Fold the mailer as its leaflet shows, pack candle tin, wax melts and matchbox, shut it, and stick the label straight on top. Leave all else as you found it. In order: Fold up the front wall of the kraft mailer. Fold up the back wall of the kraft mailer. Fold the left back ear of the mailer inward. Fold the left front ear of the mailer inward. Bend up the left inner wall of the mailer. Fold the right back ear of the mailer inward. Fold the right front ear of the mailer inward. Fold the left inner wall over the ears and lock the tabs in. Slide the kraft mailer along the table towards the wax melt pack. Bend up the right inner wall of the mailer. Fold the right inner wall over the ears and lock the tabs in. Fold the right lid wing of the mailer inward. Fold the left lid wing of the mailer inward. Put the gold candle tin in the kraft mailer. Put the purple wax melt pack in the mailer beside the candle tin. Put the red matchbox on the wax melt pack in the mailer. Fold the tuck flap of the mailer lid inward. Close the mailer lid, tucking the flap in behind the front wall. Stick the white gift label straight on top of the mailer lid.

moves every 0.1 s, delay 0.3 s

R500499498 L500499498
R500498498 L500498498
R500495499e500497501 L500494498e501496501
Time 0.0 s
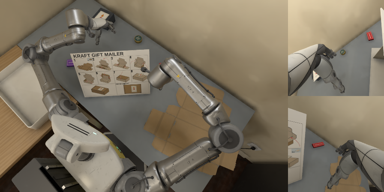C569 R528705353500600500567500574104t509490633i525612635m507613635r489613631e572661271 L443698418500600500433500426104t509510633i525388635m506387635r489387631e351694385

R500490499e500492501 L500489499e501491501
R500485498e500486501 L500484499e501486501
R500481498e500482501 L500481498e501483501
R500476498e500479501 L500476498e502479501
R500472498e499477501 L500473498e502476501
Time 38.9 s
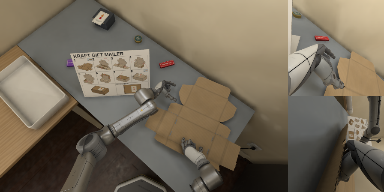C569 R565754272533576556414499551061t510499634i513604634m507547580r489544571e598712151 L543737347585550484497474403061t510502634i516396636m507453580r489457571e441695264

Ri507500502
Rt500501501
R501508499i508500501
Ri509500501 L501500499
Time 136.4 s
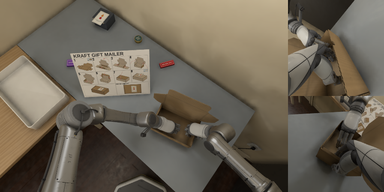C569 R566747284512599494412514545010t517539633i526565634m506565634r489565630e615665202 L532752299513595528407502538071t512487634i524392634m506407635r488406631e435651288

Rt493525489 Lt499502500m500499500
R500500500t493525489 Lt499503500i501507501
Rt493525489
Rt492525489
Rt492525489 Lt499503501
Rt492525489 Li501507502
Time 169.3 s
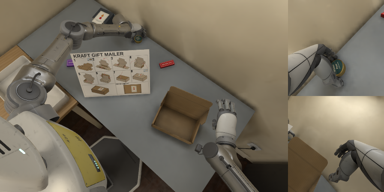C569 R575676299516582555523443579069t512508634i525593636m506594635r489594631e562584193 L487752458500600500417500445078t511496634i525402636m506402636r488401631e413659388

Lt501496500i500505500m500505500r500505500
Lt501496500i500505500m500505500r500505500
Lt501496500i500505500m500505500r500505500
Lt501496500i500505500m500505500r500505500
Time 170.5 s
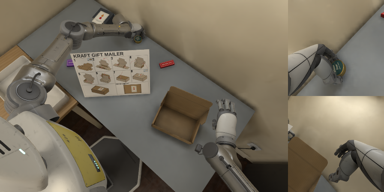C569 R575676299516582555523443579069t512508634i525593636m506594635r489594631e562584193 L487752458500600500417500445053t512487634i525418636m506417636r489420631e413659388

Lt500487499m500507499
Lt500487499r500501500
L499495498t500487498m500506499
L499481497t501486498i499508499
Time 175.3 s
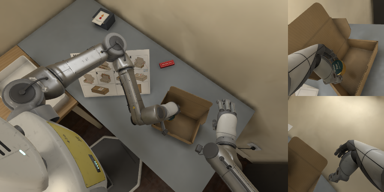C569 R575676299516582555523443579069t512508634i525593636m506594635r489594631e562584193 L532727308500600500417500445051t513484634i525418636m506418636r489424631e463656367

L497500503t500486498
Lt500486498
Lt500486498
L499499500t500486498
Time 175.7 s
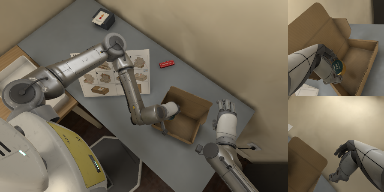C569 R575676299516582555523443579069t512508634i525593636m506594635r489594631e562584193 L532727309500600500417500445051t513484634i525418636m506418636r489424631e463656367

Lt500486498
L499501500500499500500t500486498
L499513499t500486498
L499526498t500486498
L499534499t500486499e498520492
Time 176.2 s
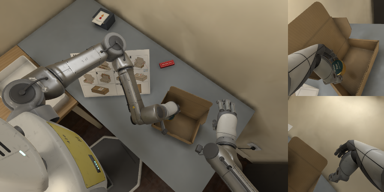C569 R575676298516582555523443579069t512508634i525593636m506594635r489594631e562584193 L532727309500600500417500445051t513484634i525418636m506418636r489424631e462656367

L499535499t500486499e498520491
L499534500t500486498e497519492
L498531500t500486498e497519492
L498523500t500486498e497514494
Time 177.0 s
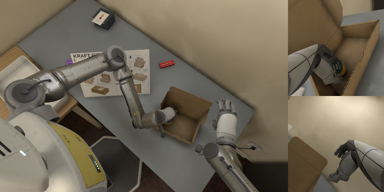C569 R575676298516582555523443579069t512508634i525593636m506594635r489594631e562584193 L532750308500600500417500444051t513484634i525418636m506418636r489424631e461669362

Lt500486498
Lt500486498
Lt500486498
Lt500486498
Lt500486498
Lt500486498
Lt500486498
Lt500486498
Lt500486498
L499499499t500493499i499504499m500503499
Lt500500501i500501500m500501500
Lt500501500i500499500m500499500r500499500
hold
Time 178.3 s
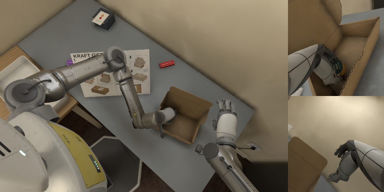C569 R575676298516582555523443579069t512508634i525593636m506594635r489594631e562584193 L532751308500600500417500444051t513484634i525418636m506418636r489424631e461670361

Li500499500m500498500r500498500
Lt500501500i500498500r500498500
Lt499504500i500494500m500495500r500494500
Lt499507500i500492500m500492500r500489500
Lt499504500r500487500
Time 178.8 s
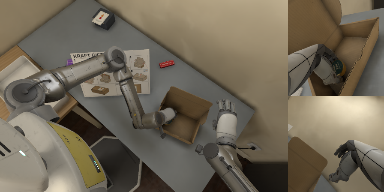C569 R575676298516582555523443579069t512508634i525593636m506594635r489594631e562584193 L533751308500600500417500444054t512487634i525416636m506416636r489423631e461670361

Lt500501500
hold
Lt500499500
Lt500499500
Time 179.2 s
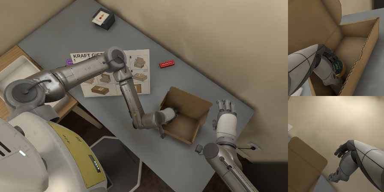C569 R575676298516582555523443579069t512508634i525593636m506594635r489594631e562584193 L533751308500600500417500444067t512492634i525408636m506409636r489412631e461670361

hold
L499498500
L499496500
L499485501
L498468501e503482508
L498453500e506472511
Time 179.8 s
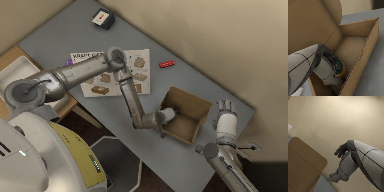C569 R575676298516582555523443579069t512508634i525593636m506594635r489594631e562584193 L533751308500600500417500444067t512491634i525408636m506408636r489408631e461670361

L499445498e508469510
L496448486e512474502
L492458468e519485489
L495459463500503500500t499503500i499497500m500497500r500496500e522484486
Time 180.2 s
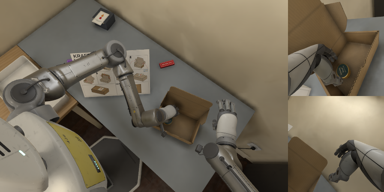C569 R575676299516582555523443579069t512508634i525593636m506594635r489594631e562584193 L532737308500600500417500444067t512491634i525408636m506408636r489408631e462664364

L506449475500507500500e518470495
L516437492500511501500e512455504
L521432503500514501500i500499500e504449511
L521431510500515500500e498448513
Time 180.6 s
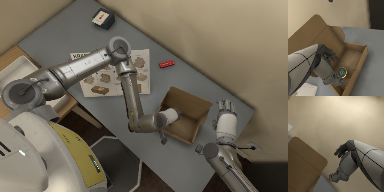C569 R575676298516582555523443579069t512508634i525593636m506594635r489594631e562584193 L531721298500600500416500445068t512491634i525407636m506407636r489407631e468656362

L518431514500516500500e491448516
L505438524500517500500e476454525
L486451537500519500500e456464537
L469467549499519499500e437478545
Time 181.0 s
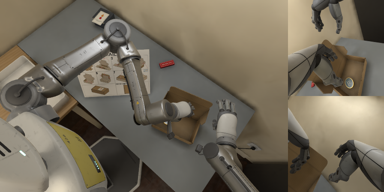C569 R575676299516582555523443579069t512508634i525593636m506594635r489594631e562584193 L540691299500600500407500464072t511493634i525405636m507405636r489404631e471636365

L456484555499517499500e426487543
L450496556499515500500
L448500554500514501500
L449500553500514501500
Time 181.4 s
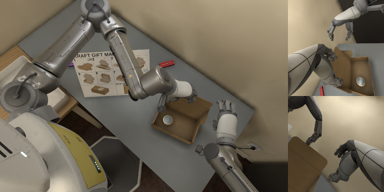C569 R575676298516582555523443579069t512508634i525593636m506594635r489594631e562584193 L536674311500600500401500486073t511493634i525405636m507405636r489404631e454620379

L449501553500514501500
L449501554500514501500e419479504
L449501554500514501500e426475496
L449500554500514501500
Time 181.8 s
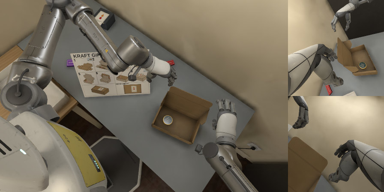C569 R575676299516582555523443579069t512508634i525593636m506594635r489594631e562584192 L513673336501600500401501511073t511493634i525405636m506405636r489404631e420617391

L449501555500514501500
L449501555500513501500
L449501554500514502500
L449500553500514502500
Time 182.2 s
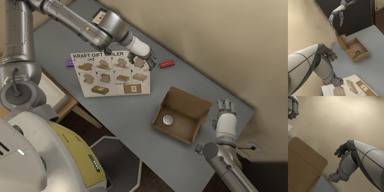C569 R575676299516582555523443579069t512508634i525593636m506594635r489594631e562584193 L493673358501600500405501531073t511493634i525405636m506405636r489404631e388608390

L449500553500514502500
L449500553499514502500
L449501553499515502500
L448501553500515502500
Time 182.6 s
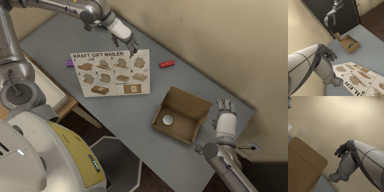C569 R575676299516582555523443579069t512508634i525593636m506594635r489594631e562584193 L472672380501600501413501549073t511493634i525405636m506405636r489404631e368603384

L448502552500515502500
L446506548500515502500e503503502
L444515540500515502500
L445522529500515502500
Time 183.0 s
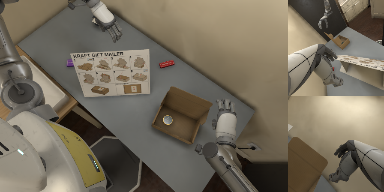C569 R575676299516582555523443579069t512508634i525593636m506594635r489594631e562584193 L452672402502600500425501566073t511493634i525405636m506405636r489404631e361603380

L449529516500514502500
L453533505500512502500
L456536497501511503500
L458537493501511502500
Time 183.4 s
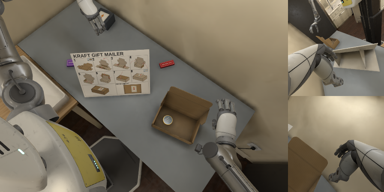C569 R575676299516582555523443579069t512508634i525593636m506594635r489594631e562584193 L431678417502600500441502580073t511493634i525405636m506405636r489404631e360604380

L460537491500511501500
L460537491500511501500
L460537492500511501500
L461536492500511501500
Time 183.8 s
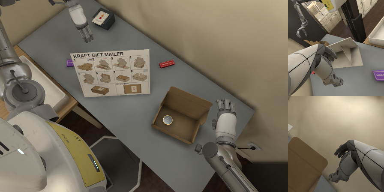C569 R575676299516582555523443579069t512508634i525593636m506594635r489594631e562584193 L413693417501600500454500589073t511493634i525405636m506405636r489404631e357606379

L461536491500511501500
L462536491501511501500
L462536491501511501500
L462536491500510500500e505511505
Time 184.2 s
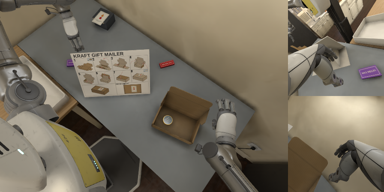C569 R575676299516582555523443579069t512508634i525593636m506594635r489594631e562584193 L397709414501600499469501595073t511493634i525405636m506405636r489404631e355609379

L462537492500510500500e505514505
L469536493501509500500
L480536494500506501500
L490526497
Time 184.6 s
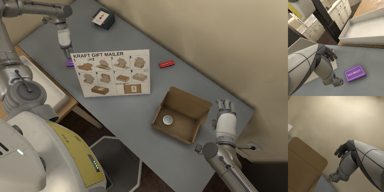C569 R575676299516582555523443579069t512508634i525593636m506594635r489594631e562584193 L383722411500600500482501598073t511493634i525405636m506405636r489404631e355614380

L497512498
hold
L500498498501500500500
hold
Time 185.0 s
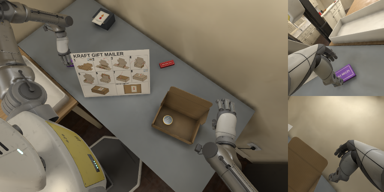C569 R575676299516582555523443579069t512508634i525593636m506594635r489594631e562584193 L374737409500600499491501600073t511493634i525405636m506405636r489404631e357621382

hold
L501511503
L501522506500501500500
L501526505
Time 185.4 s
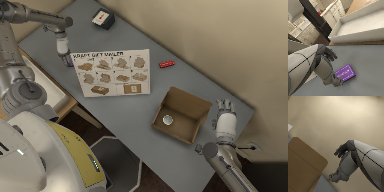C569 R575676299516582555523443579069t512508634i525593636m506594635r489594631e562584193 L374737409500600500491500600073t511493634i525405636m506405636r489404631e357621382

L500522502
L500520499
L500518498
L500511498
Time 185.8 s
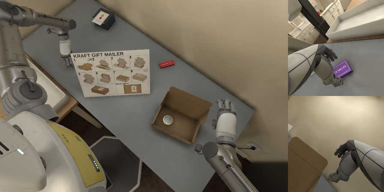C569 R575676299516582555523443579069t512508634i525593636m506594635r489594631e562584193 L374746411500600499492501600073t511493634i525405636m506405636r489404631e361628384

hold
hold
Lt500499500i500501500m500502500r500502500
Lt501496500i500504500m500505500r500505500
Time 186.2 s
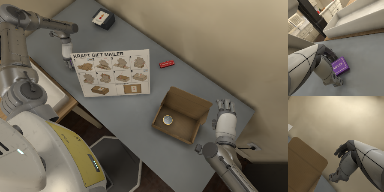C569 R575676299516582555523443579069t512508634i525593636m506594635r489594631e562584193 L374752411500600500492501600073t511493634i525405636m506405636r489404631e363635385

Lr500505500
Lt501496500i500504500m500505500r500505500
Lt501496500i500504500m500505500r500505500
Lt501496500i500505500m500505500r500505500
Lt501496500i500505500m500506500r500505500
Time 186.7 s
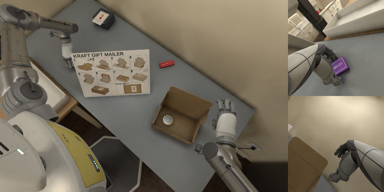C569 R575676299516582555523443579069t512508634i525593636m506594635r489594631e562584193 L374752411500600500492500600065t512490634i525408636m506409636r489408631e363635385

Lt501496500i500505500m500505500r500505500
Lt501496500i500505500m500506500r500505500
Lt501496500i500505500m500506500r500505500
Lt500501500i500505500m500501500r500505500
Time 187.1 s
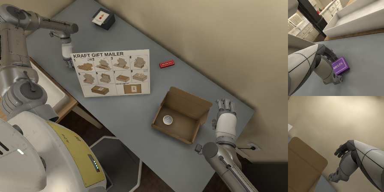C569 R575676299516582555523443579069t512508634i525593636m506594635r489594631e562584193 L374752411500600500492500600056t513486634i525413636m506414636r489414631e363635385

Li500505500r500501500
Lt500496500i500501500m500502499
Lt501489499i500502499m500504499r500501500
Lt501484498i500504499m500505499
Lt501485498i500506499
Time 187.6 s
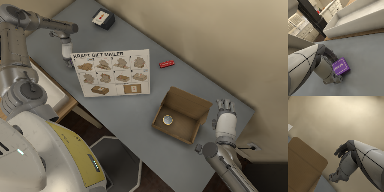C569 R575676299516582555523443579069t512508634i525593636m506594635r489594631e562584193 L374752411500600500492500600050t513486634i525420636m506418636r489420631e363635385

Lt501486498i499508499m500506499r500503499
Lt501486498
Lt501486498
Lt501486498i500507499r500502500
Lt501486498
Lt501486498
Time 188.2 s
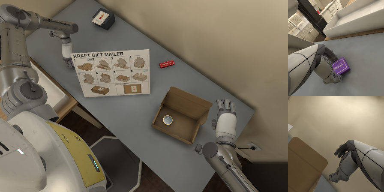C569 R575676299516582555523443579069t512508634i525593636m506594635r489594631e562584193 L374752411500600500492500600047t513483634i525420635m506420636r489420631e363635385

Lt501486498
Lt501486498
L501499498t501486498
Lt501486498
Lt501486498
Lt501486498
Lt501486498
L500490498t501486498e501493501
L501474498t501486498e495479499
L507458499500498500500t501486498e491468495
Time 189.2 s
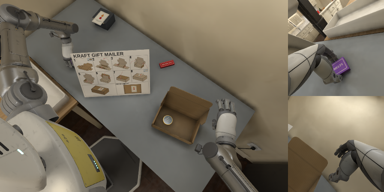C569 R575676299516582555523443579069t512508634i525593636m506594635r489594631e562584193 L374752411500600500492500600047t513483634i525420635m507420636r489419631e363635385

L518448500500496500500t501486498
L529443500500494500500t501486498
L536442501500492500500t501486498
L540441501500491500500t501486499
